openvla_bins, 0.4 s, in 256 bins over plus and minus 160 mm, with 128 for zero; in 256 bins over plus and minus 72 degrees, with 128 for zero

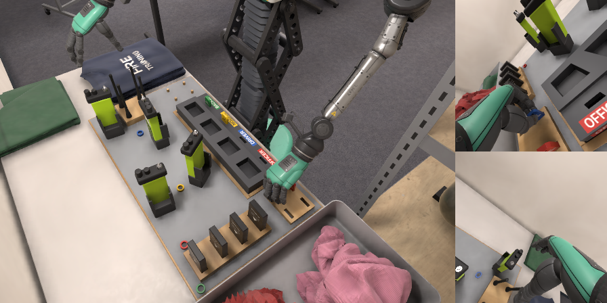R -353 -267 847, 0 62 79, -82 45 -35, 96, tips 15 -12 123, 21 106 124, 4 106 125, -13 107 122, -28 104 102. L 130 114 845, 0 74 68, 85 -35 38, 2, tips 15 -39 124, 21 -56 126, 4 -56 125, -13 -51 121, -28 -52 109. Base. Camera 786, 0 -62 -79

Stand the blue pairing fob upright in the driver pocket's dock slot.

128 128 128 128 128 128 255 128 128 128 128 128 128 128 128 128 128 128 128 128 128 128 125 107 112 130 130 126 0 128 128 128 128 129 127 129 129 127 128 128 128 128 128 128 128 128 128
